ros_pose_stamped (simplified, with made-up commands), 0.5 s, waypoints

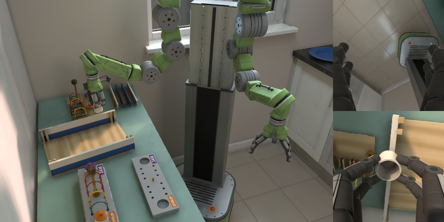R 306 -499 140, -2 0 -100, 57 82 -1, 24, tips 19 -20 146, 18 20 146, -18 20 146, -18 -20 146. L 371 378 127, 0 0 -100, 0 -100 0, 126, tips 18 74 147, 18 -74 147, -18 -74 147, -18 74 147. Base. Camera 1428 335 974, -78 -31 -55, -36 93 -1
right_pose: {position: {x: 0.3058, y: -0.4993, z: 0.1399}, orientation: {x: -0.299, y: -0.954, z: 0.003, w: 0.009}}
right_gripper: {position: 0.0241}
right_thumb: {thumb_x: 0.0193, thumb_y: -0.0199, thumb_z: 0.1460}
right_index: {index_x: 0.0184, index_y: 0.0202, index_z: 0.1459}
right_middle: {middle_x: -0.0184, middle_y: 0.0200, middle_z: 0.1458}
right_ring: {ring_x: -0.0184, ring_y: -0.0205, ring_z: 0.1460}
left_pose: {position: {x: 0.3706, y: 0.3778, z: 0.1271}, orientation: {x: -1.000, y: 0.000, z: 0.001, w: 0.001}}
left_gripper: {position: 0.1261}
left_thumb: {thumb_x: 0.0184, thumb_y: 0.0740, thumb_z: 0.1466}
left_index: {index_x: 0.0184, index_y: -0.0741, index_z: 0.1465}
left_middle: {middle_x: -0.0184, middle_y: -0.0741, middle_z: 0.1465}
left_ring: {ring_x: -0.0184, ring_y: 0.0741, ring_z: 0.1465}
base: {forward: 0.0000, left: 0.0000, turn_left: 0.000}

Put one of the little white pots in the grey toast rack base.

right_pose: {position: {x: 0.4179, y: -0.3431, z: 0.1513}, orientation: {x: -0.186, y: -0.982, z: 0.004, w: 0.017}}
right_gripper: {position: 0.0097}
right_thumb: {thumb_x: 0.0183, thumb_y: -0.0121, thumb_z: 0.1440}
right_index: {index_x: 0.0184, index_y: 0.0075, index_z: 0.1419}
right_middle: {middle_x: -0.0184, middle_y: 0.0083, middle_z: 0.1420}
right_ring: {ring_x: -0.0184, ring_y: -0.0077, ring_z: 0.1421}
left_pose: {position: {x: 0.3705, y: 0.3777, z: 0.1272}, orientation: {x: -1.000, y: 0.000, z: 0.000, w: 0.000}}
base: {forward: -0.0002, left: 0.0000, turn_left: 0.000}
